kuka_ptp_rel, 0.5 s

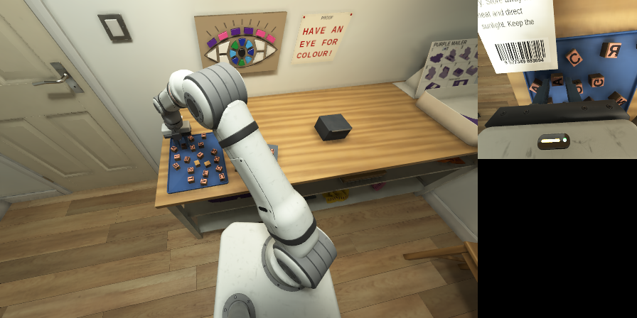R joints -44 42 83 0 54 31, 505 432 34, 1 0 -100, 23 -97 0, 32. Torso joints 397. Camera -3 153 620, 59 2 -80, 3 -100 0

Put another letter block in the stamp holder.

PTP_REL {A1 0.02, A2 0.22, A3 -0.13, A4 0.00, A5 -0.07, A6 -0.02}
GRIP(0.0)
